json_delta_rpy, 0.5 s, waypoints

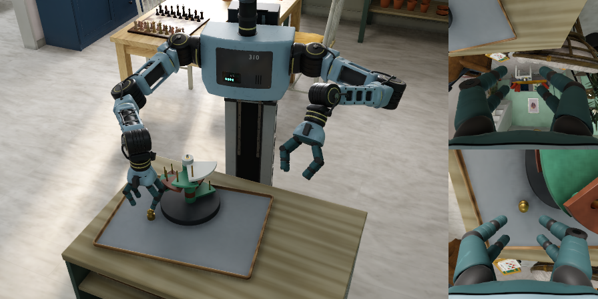R 586 -223 902, 0 0 -100, 8 100 0, 48, tips 19 -32 131, 19 32 131, -19 32 131, -19 -32 131. L 572 223 1076, 66 -24 -71, 34 94 0, 49, tips 18 32 131, 19 -32 131, -19 -32 131, -19 32 131. Base. Camera 1602 237 1889, -79 -16 -59, -20 98 -1

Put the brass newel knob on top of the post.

{"right": {"position": {"x": -1.0, "y": 1.4, "z": -44.7}, "rotation": {"roll": 0.4, "pitch": 0.3, "yaw": 0.0}, "thumb": {"thumb_x": 0.0, "thumb_y": -0.7, "thumb_z": 0.0}, "index": {"index_x": 0.0, "index_y": -0.3, "index_z": 0.0}, "middle": {"middle_x": 0.0, "middle_y": -0.1, "middle_z": 0.0}, "ring": {"ring_x": 0.0, "ring_y": 0.4, "ring_z": 0.1}}, "left": {"position": {"x": 0.1, "y": -0.1, "z": 0.0}, "grip": 0.43, "thumb": {"thumb_x": 0.6, "thumb_y": 0.3, "thumb_z": 0.2}, "index": {"index_x": 0.0, "index_y": 0.1, "index_z": -0.1}, "middle": {"middle_x": 0.0, "middle_y": 0.3, "middle_z": 0.1}, "ring": {"ring_x": 0.0, "ring_y": -0.3, "ring_z": 0.1}}}
